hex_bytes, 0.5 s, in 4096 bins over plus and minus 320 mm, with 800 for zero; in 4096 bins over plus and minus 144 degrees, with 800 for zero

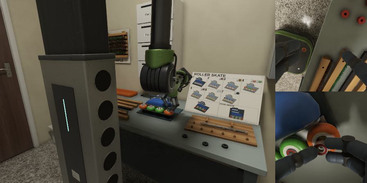R 186 349 874, -6 99 11, 55 13 -82, 9, tips 0 -13 128, 12 13 130, -12 13 131. L -423 261 1060, 0 100 0, 36 0 93, 65, tips 0 42 146, 12 -40 147, -12 -41 146. Base. Camera 426, -1 26 97, 100 3 0

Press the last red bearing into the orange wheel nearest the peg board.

8017FC7F6800800800E9F8007DC80B80081E80680082480A8008008008008008007B7800800800800800800800800800800800800
